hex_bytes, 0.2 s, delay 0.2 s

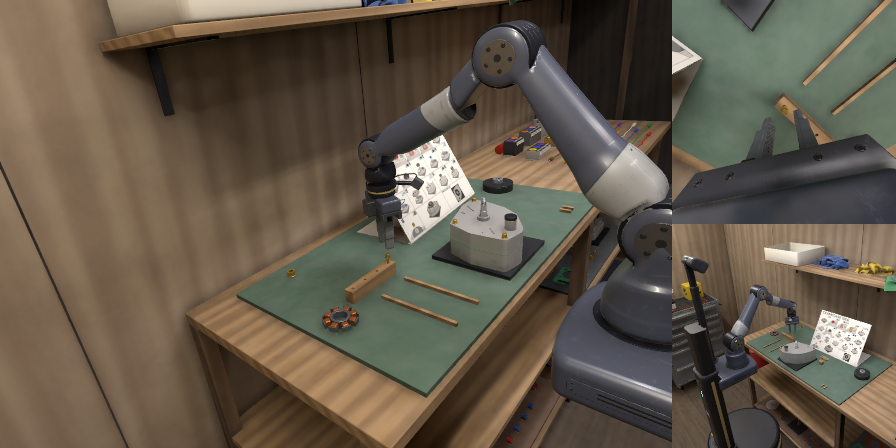R 62 476 954, 0 100 0, 29 0 -96, 30. Base. Camera 581, -5 40 92, 99 13 0

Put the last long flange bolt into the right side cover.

8007F78A0800800800BAA800800800
